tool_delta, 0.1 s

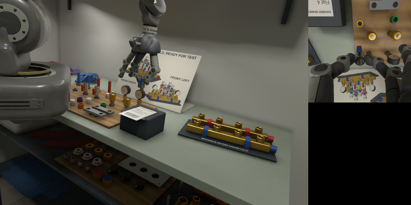R -26 171 865, -3 100 0, -79 -3 61, 18, tips 0 -21 175, 30 96 176, 0 20 177, -30 96 176. Camera 330, 3 30 95, 99 -12 0

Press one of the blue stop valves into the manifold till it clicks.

R494448500501499499485t500519492i500500500m500472487r500500500
